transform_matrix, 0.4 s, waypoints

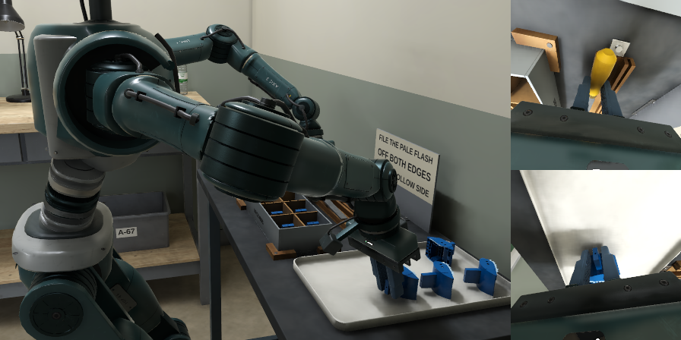R 457 -332 27, 31 9 -95, -27 96 0, 19. L 519 118 33, 5 -37 -93, 100 -2 6, 18. Base. Camera 42 -955 451, 27 92 -30, 96 -28 1
right matrix: -0.913 -0.270 0.305 0.457 -0.255 0.963 0.088 -0.332 -0.318 0.002 -0.948 0.027; gripper: 0.019
left matrix: 0.042 0.998 0.046 0.519 0.927 -0.022 -0.375 0.118 -0.373 0.059 -0.926 0.033; gripper: 0.018
base: 0.000 0.000 0.000

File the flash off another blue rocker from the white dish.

right matrix: -0.916 -0.255 0.309 0.458 -0.242 0.967 0.080 -0.332 -0.319 -0.001 -0.948 0.027; gripper: 0.000
left matrix: 0.029 0.999 0.038 0.518 0.928 -0.013 -0.371 0.118 -0.370 0.046 -0.928 0.029; gripper: 0.000
